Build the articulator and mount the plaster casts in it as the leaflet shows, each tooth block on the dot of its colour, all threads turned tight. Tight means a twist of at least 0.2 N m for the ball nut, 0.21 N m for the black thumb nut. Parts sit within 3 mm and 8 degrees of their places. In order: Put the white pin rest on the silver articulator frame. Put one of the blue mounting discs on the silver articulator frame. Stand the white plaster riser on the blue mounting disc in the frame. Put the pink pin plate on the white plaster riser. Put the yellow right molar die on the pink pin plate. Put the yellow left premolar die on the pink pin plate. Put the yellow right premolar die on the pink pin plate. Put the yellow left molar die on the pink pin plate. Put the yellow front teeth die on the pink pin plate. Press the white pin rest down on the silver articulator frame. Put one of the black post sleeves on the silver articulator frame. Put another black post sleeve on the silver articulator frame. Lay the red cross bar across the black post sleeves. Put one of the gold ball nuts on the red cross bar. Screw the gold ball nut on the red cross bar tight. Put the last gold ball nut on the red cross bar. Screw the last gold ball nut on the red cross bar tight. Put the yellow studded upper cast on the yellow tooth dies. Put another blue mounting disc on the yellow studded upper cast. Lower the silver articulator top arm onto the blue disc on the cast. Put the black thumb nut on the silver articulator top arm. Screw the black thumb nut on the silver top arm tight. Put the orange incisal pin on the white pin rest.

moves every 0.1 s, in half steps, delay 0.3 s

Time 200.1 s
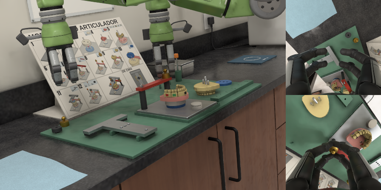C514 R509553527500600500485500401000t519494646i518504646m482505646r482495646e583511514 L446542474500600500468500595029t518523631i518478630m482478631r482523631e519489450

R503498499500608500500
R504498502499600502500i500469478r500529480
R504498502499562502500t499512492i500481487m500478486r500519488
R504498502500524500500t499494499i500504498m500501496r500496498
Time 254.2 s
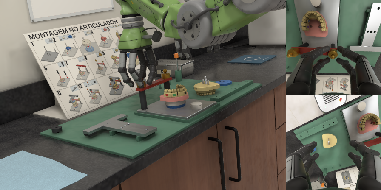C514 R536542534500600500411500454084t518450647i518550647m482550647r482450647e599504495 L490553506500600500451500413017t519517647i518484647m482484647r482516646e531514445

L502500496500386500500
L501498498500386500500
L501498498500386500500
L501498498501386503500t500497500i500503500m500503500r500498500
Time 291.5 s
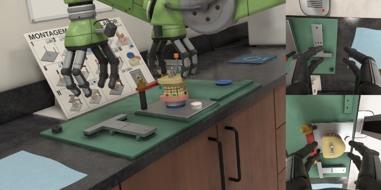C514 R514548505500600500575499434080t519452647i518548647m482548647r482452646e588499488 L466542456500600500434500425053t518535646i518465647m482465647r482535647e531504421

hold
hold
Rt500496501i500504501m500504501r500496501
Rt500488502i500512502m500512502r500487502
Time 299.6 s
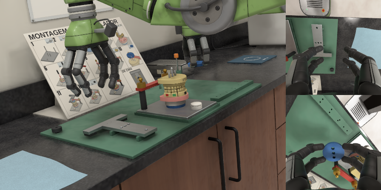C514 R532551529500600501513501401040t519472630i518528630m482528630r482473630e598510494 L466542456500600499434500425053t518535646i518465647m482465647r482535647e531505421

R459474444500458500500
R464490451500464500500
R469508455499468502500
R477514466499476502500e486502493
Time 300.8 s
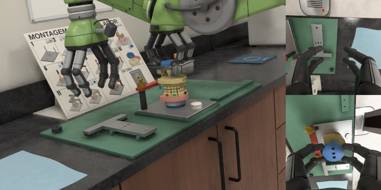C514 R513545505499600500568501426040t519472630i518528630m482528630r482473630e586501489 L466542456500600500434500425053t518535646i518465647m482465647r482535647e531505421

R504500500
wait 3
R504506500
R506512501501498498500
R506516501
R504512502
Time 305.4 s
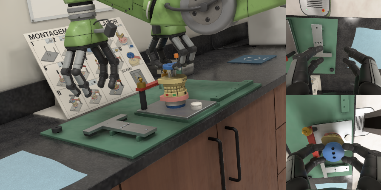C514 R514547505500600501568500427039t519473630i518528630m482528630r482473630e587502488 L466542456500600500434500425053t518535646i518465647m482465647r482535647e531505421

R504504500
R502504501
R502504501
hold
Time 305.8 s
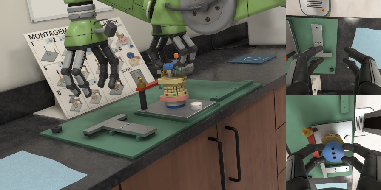C514 R514547505500600501568500427039t519473630i518528630m482528630r482473630e587502488 L466542456500600500434500425053t518535646i518465647m482465647r482535647e531504421

hold
R503498499
R503496499
R498496499
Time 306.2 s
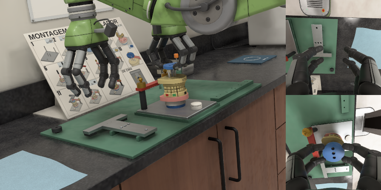C514 R514547505500600501568501427039t519473630i518528630m482528630r482473629e587503488 L466542455500600500434500425053t518535646i518465647m482465647r482535647e531505421

R496496498
hold
R503500499
R503504499
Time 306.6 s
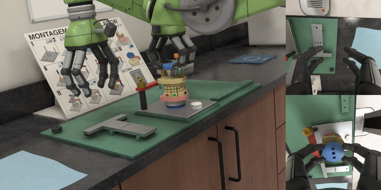C514 R513547505500600501568500427039t519473630i518528630m482528630r482473630e586502488 L466542456500600500434500425053t518535646i518465647m482465647r482535647e531505421

R503506499
hold
hold
hold
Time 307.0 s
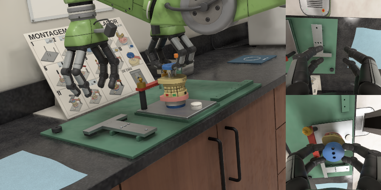C514 R513547505500600501568500427039t519473630i518528630m482528630r482473630e586502488 L466542455500600500434500425053t518535646i518465647m482465647r482535647e531504421

R504510500
R504518500
R503524499
R503522499
R503518499
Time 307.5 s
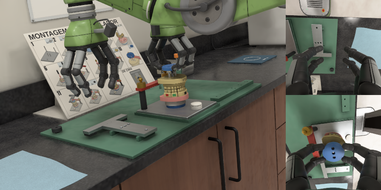C514 R513549505500600501568501427039t519473630i518528630m482528630r482473630e587503488 L466542456500600500434500425053t518535646i518465647m482465647r482535647e531504421

R503512499
R502506501
hold
hold
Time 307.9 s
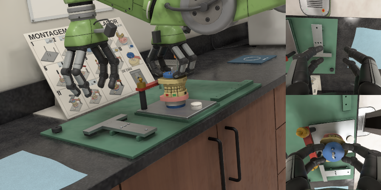C514 R513553505500600501568500427039t519473630i518528630m482528630r482473630e587506488 L466542456500600500434500425053t518535646i518465647m482465647r482535647e531504421

hold
Rt500502500i500498500m500498500r500502500
Rt500499500i500499500m500499500r500500501
Ri500501500m500501500r500499500
Rt500498500i500502500m500502500r500498500
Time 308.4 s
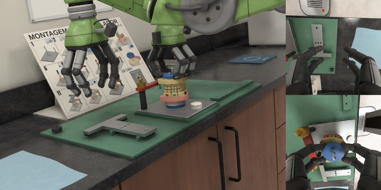C514 R513554505500600501568500427039t519473630i518528629m482528629r482473630e587506488 L466542455500600500434500425053t518535646i518465647m482465647r482535647e531505421

Rt500498500i500503501m500503500r500497500
Rt500497500i500503502m500503502r500497500
Rt500497500i500504503m500503502r500496501
Rt500497501m500503503
Ri500504504m500504503
Ri500504503
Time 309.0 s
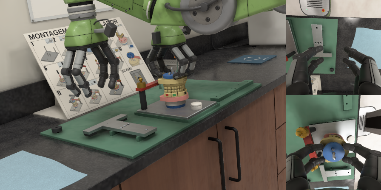C514 R513554505500600501568501427045t519469630i518530630m482530629r482470629e587506488 L466542456500600500434500425053t518535646i518465647m482465647r482535647e531505421

Ri500505503r500501500
Rt500501500i500505503m500504502
hold
hold
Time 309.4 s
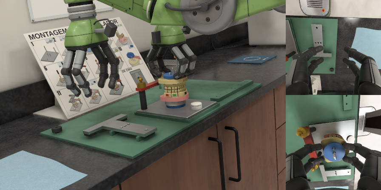C514 R513553505500600501568500427047t519468630i518531631m482531631r482468630e587506488 L466542455500600500434500425053t518535646i518465647m482465647r482535647e531505421

Ri500505503
hold
R505506498
R505504498
R504506500499500502500i500505503
R504506500t500504500i500502500m500501500r500505500
R506506501i500501500m500499500
Rt500505500i500500499
Rt500505500r500500501
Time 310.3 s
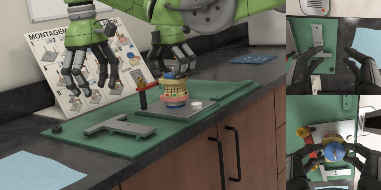C514 R513553505500600500568500427048t519469630i518533632m482533632r482469630e587506489 L466542456500600500434500425053t518535646i518465647m482465647r482535647e531505421

hold
Rt500501500i500501501
Rt500499499i500496499m500496499r500504498
Rt500501498i500493498m500494498r500507497
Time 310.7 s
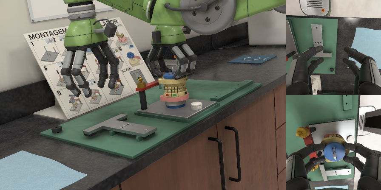C514 R513553505499600500568500427042t519475631i518532630m482532631r482471631e587506489 L466542455500600500434500425053t518535646i518465647m482465647r482535647e531504421

R504504500r500507498
Ri500496499r500505499
Ri500497500m500497500r500503500
hold
hold
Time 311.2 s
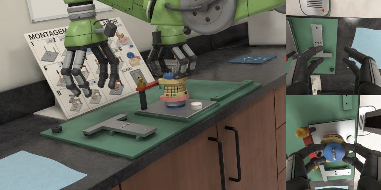C514 R513554505500600500568500427040t519474630i518530629m482530630r482474630e587506489 L466542455500600500434500425053t518535646i518465647m482465647r482535647e531504421

R502502501
R501502503
R500502504
R500502504
Rr500503499
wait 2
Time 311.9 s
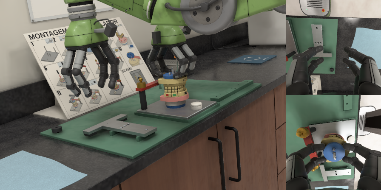C514 R513553505500600500568500427040t519474630i518530630m482530630r482474630e587506489 L466542455500600500434500425053t518535646i518465647m482465647r482535647e531504421

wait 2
R502500501t500501500i500498500m500498500r500502499
Rt500501500i500499500m500499500r500501500
R503498499t500499500i500501500m500501500r500499500
R503496499t500498500i500502501m500502501r500498500
Rt500497500i500503503m500503503r500497500
Rt500497500i500503504m500503504r500497500
Rt500497501i500503504m500503505r500497500
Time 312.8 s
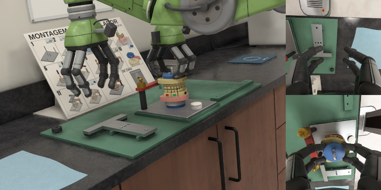C514 R512553506500600500568500427042t519473630i518531630m482531630r482473630e587506489 L466542456500600500434500425053t518535646i518465647m482465647r482535647e531505421

Ri500503504m500503504
Ri500503503m500503504
Rm500504503
Ri500503502
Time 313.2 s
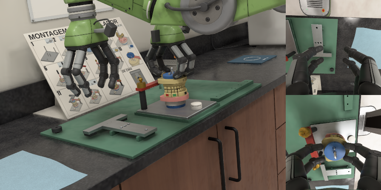C514 R512552506499600500568500427047t519469631i518533634m482533634r482470630e586505489 L466542456500600500434500425053t518535646i518465647m482465647r482535647e531504421

Ri500503502m500504502
R504504500m500504502 L504500502
R505490498i500503501m500505502 L504508509
R507474499i500503501 L508518520
R506454505502502501500t500499501i500500499m500502500r500499501e500490500 L514534534e503516508
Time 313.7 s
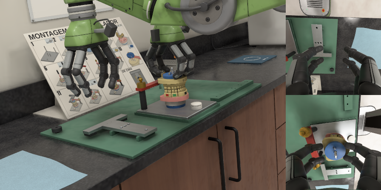C514 R512552506500600500568500427049t519469631i518534635m482534635r482469630e586505489 L466542456500600500434500425053t518535646i518465647m482465647r482535647e531505421

R510444516500508500500t500498501i500497496m500497496r500498502 L518548545e505522512
R514448534500514500500t500498501m500496495e498460513 L521558555e503534517
R521460553501520498500i500498498m500497497r500498502 L521556557502500501500e501534516
R526478569501526498500t500499501r500499501e501480512 L520550550e501530516
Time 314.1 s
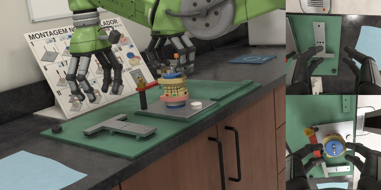C514 R513546506499600500567501426051t519469631i518536635m482538637r482469630e586504489 L468548461500600499434500425053t518535646i518465647m482465647r482535647e531507422

R530492580500532500500e504494527 L516542539e501516507
R533502590500536500500 L511528528
R534504597500538500500 L509516518
R537508601501540498500 L507508508
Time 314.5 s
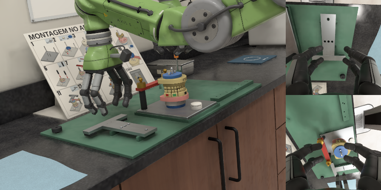C514 R518539521500600500552500414051t519467633i518533633m482534633r482467633e588498494 L472560473500600499434500425053t518535646i518465647m482465647r482535647e531514426

R534506602503540499500
R536506603502540501500
R536506603502540501500
R535506600502540501500
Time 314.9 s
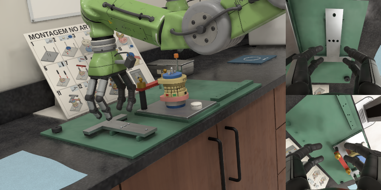C514 R524540539500600500528500404051t519466633i518533633m482534633r482467633e588498500 L473563475500600500434500425053t518535646i518465647m482465647r482535647e532514427

R533506595503538499500
R530504582503534499500
R525504566502528501500
R518502545502520501500
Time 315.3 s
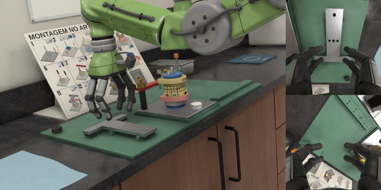C514 R532542563500600500496500400051t519466633i518533633m482534633r482467633e587499513 L473563475500600500434500425053t518535646i518465647m482465647r482535647e532514427

R513500529502512501500
R507498513
hold
hold
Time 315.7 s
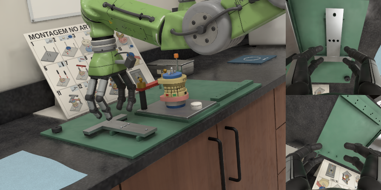C514 R536543575500600500481500402051t519466633i518533633m482534633r482467633e587498519 L473563475500600500434500425053t518535646i518465647m482465647r482535647e532514427

hold
hold
hold
R499498497
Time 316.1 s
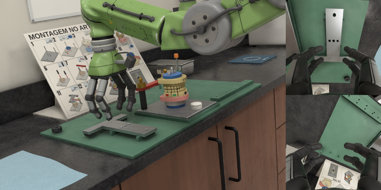C514 R536543575500600500480500402051t519466633i518533633m482534633r482467633e587498519 L473563475500600500434500425053t518535646i518465647m482465647r482535647e532514427

hold
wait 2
L501512498
L500524500
L502528501
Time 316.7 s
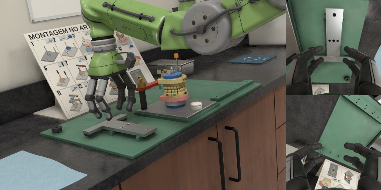C514 R536543575500600500480500402051t519466633i518533633m482534633r482467633e587498519 L473563475500600500434500425053t518535646i518465647m482465647r482535647e532514427

L503528499
L503526499
L501522498
hold
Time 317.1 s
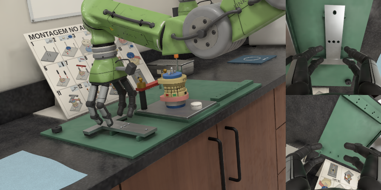C514 R536543575500600500480500402051t519466633i518533633m482534633r482467633e587498519 L473568476500600500434500425053t518535646i518465647m482465647r482535647e532517427

L502504496
hold
Lt500497500i500503500m500503500r500497500
Lt500495500i500505500m500505500r500495500
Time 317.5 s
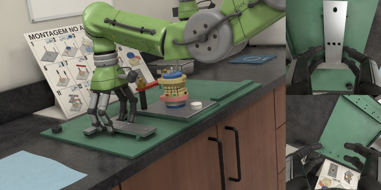C514 R536543575500600500480500402051t519466633i518533633m482534633r482467633e587498519 L473571475500600500434500425053t518535646i518465647m482465647r482535647e532518427

Li500506500r500495500
Lt500495500i500506500m500505500r500495500
Lt500495500i500506500m500505500r500495500
Lt500501500i500501500m500505500r500494500
Lt500497499i500506498m500505499r500495499
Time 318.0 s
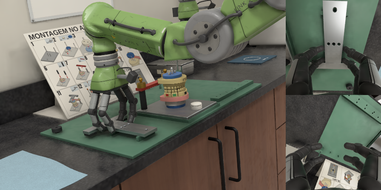C514 R536543575500600500480500402051t519466633i518533633m482534633r482467633e587498519 L473571475500600500434500425046t518531647i518469647m482468647r482531647e532518427

Lt500492498i500513496m500511497r500489497
Lt500487496i500519494m500517495r500483494
Lr500482495
Lt500488497r500483495
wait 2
Re499498502 L503482499e496502504
L502466501
L508450506
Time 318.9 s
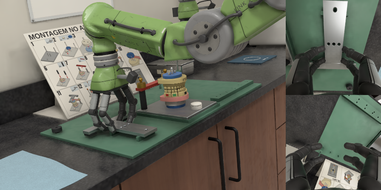C514 R536543575500600500480500402051t519466633i518533633m482534633r482467633e587498519 L473572475500600500434500425041t518528646i518472646m482471646r482528646e532518427

L516436513
L526424524
L533414532
L539414538
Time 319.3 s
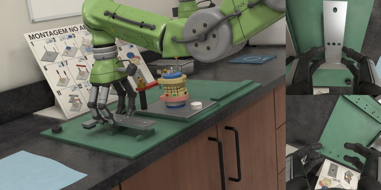C514 R536543575500600500480500402051t519466633i518533633m482534633r482467633e587498519 L474564476500600500434500425041t518528646i518472646m482471646r482528646e532516427

Re498502504 L540420540e503440521
L545438545
L551458550
L562476560
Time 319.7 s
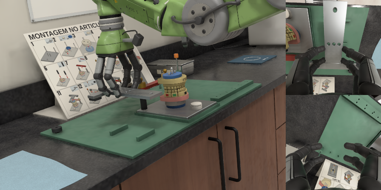C514 R536543575500600500480500402051t519466633i518533633m482534633r482467633e587498519 L480549482499600500434500425041t518528646i518472646m482471646r482528646e533509430

L567478567
L566482564
L561488557
L550500547501498498500
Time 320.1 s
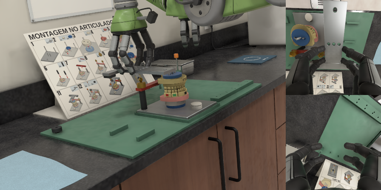C514 R536543575500600500480500402051t519466633i518533633m482534633r482467633e587498519 L492539495499600500434499425041t518528646i518472646m482471646r482528646e535501437

R502498496 L540514536
L526516524
L517512515
hold
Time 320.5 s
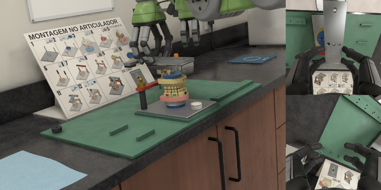C514 R536543575500600500480500402051t519466633i518533633m482534633r482467633e587498519 L504538507500600499434499424041t518528646i518472646m482471646r482528646e537502443

L503500499
hold
L502498496
hold
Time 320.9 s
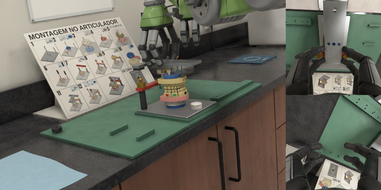C514 R536543575500600500480500402051t519466633i518533633m482534633r482467633e587498519 L507541510500600499434500425041t518528646i518472646m482471646r482528646e538503444

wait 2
L501504498
L501512498498500499500
L501514498
L501512498e499502502
